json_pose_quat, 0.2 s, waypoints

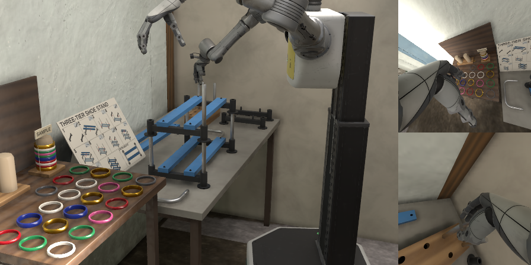R 537 -755 214, 0 0 -100, 34 -94 0, 32, tips 15 27 134, 25 75 135, 7 75 135, -11 43 71. L 572 433 582, -13 -5 -99, -94 -31 14, 104, tips 9 10 133, 25 -112 135, 6 -113 135, -11 -113 131. Base. Camera 356 2009 809, 6 -95 -31, -100 -7 0
{"right": {"position": [0.537, -0.755, 0.214], "rotation": [0.001, -0.985, -0.173, 0.001], "gripper": 0.032, "thumb": [0.015, 0.027, 0.134], "index": [0.025, 0.075, 0.135], "middle": [0.007, 0.075, 0.135], "ring": [-0.011, 0.043, 0.071]}, "left": {"position": [0.572, 0.433, 0.582], "rotation": [0.058, 0.807, -0.586, -0.041], "gripper": 0.104, "thumb": [0.009, 0.010, 0.133], "index": [0.025, -0.112, 0.135], "middle": [0.006, -0.113, 0.135], "ring": [-0.011, -0.113, 0.131]}, "base": [0.000, 0.000, 0.000]}

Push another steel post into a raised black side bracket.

{"right": {"position": [0.537, -0.755, 0.183], "middle": [0.007, 0.074, 0.135]}}
